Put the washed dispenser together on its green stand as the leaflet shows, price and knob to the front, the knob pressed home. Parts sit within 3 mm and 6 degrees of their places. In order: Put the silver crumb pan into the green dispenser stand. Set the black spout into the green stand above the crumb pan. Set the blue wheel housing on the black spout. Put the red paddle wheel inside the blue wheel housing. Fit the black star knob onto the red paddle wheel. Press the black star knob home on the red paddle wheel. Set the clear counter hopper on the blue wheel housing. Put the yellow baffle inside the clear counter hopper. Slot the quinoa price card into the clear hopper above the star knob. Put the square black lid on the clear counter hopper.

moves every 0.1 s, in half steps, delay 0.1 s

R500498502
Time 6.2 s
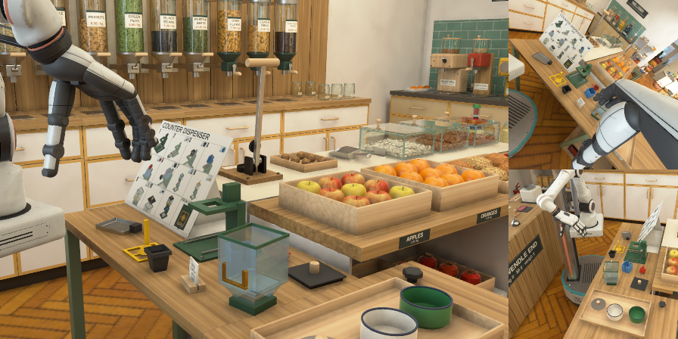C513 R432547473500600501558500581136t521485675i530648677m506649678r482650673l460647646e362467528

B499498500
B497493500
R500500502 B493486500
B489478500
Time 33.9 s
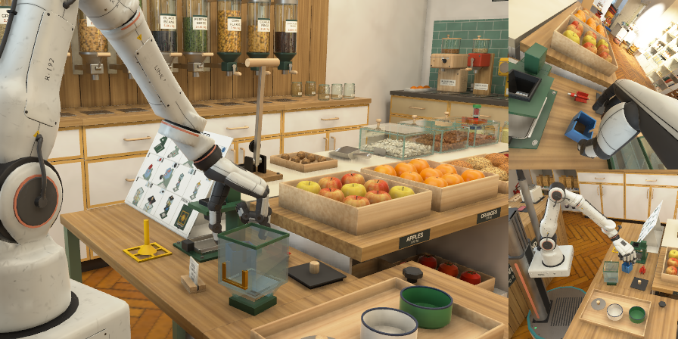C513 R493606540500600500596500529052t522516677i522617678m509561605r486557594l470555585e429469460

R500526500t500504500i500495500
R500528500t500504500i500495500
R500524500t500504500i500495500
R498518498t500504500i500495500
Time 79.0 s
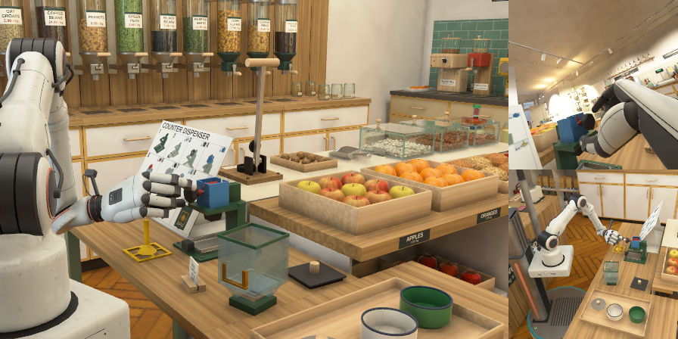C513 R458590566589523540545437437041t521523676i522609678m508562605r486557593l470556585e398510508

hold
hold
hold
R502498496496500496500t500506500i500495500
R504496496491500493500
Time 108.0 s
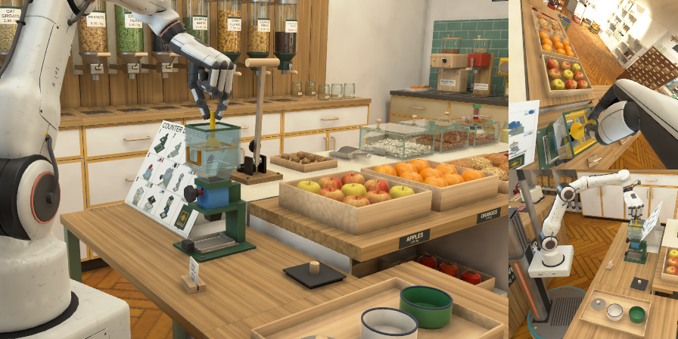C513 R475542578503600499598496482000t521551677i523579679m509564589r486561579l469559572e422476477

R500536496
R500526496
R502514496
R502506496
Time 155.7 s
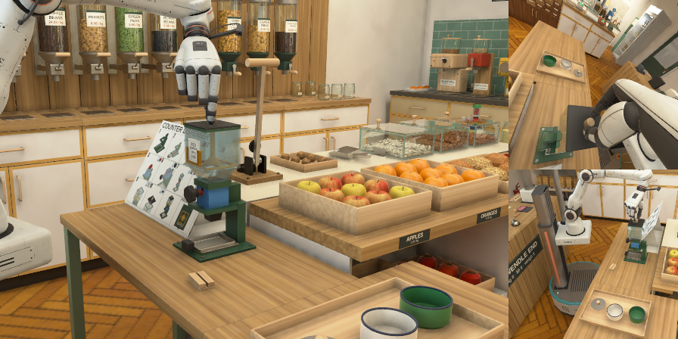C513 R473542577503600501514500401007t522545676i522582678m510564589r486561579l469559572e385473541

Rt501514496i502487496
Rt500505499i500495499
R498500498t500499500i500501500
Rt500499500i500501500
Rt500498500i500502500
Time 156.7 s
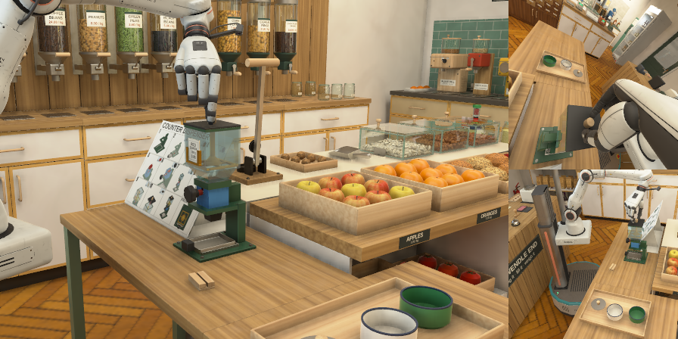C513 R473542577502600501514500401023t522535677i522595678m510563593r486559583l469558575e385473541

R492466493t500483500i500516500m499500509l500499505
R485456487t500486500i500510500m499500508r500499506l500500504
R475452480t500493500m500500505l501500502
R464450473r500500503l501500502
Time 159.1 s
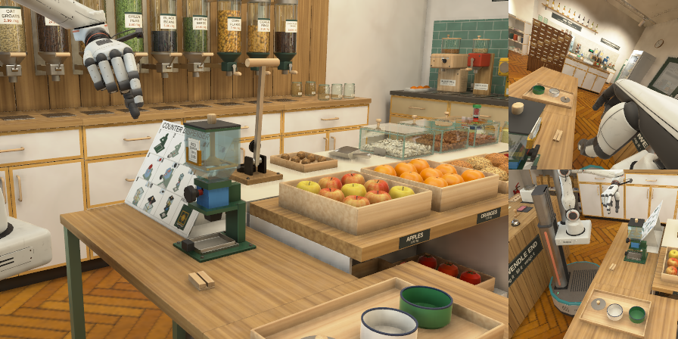C513 R430535558538589474530461413053t521515677i521618678m509562605r486557594l469555585e353463512

R419546478475486480500
R431540479479488484500
R451530484485492489500
R469520492490496493500
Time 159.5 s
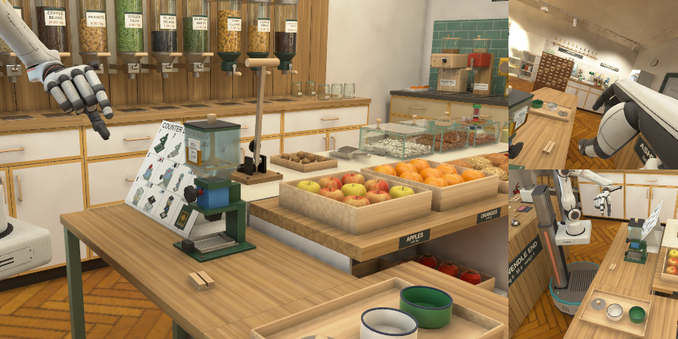C513 R415544552556575465531442425053t521515677i521618678m509562605r486557594l469555585e353463509

R484510497494500500500
hold
hold
hold
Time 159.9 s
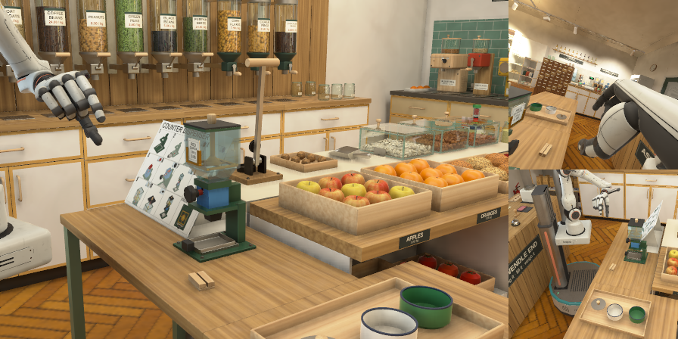C513 R412546552558572463531439427053t521515677i521618678m509562605r486557594l469555585e353463512

hold
hold
R502500500
hold
hold
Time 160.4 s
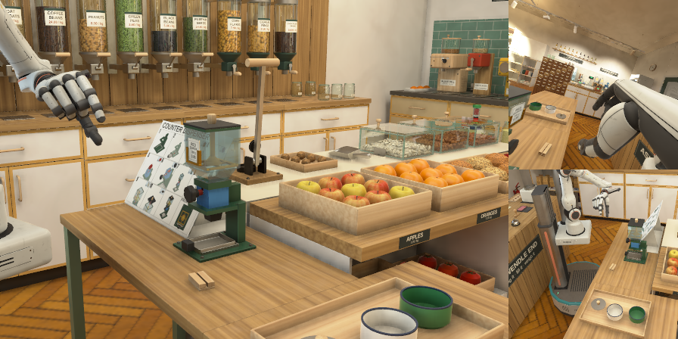C513 R412546552557573463531439427053t521515677i521618678m509562605r486557594l469555585e353463512

hold
hold
hold
hold
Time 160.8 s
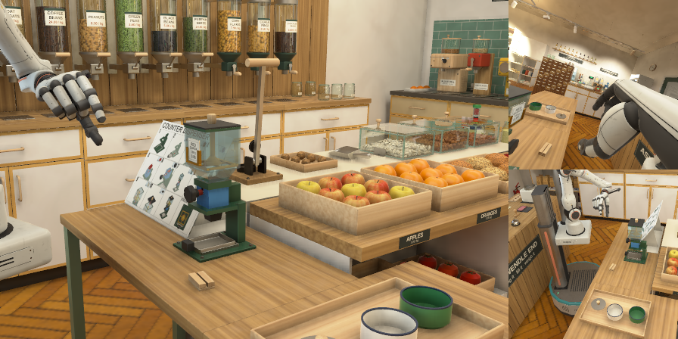C513 R412546552557573463531439427053t521515677i521618678m509562605r486557594l469555585e353463512

hold
hold
hold
hold
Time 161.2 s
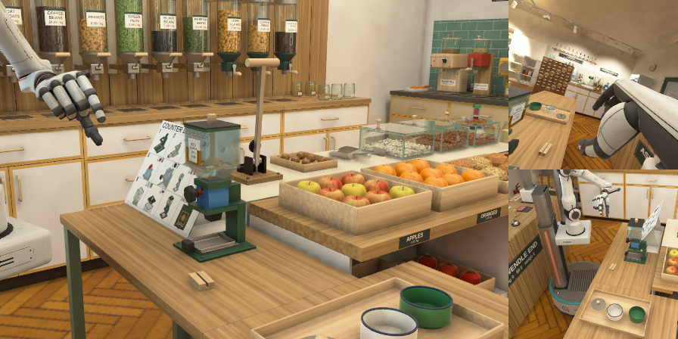C513 R412546552557573463531439427053t521515677i521618678m509562605r486557594l469555585e353463512

done
